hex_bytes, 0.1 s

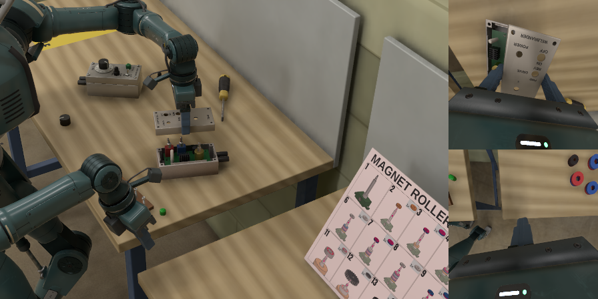R -135 1102 1062, 36 93 6, 65 -21 -73, 0. L -81 1136 1526, 0 100 0, -17 0 99, 76. Base. Camera 1247, 1 63 78, 100 -2 0

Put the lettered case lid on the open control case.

800800800800800800FED7FB77D80C8008008005F9800800800
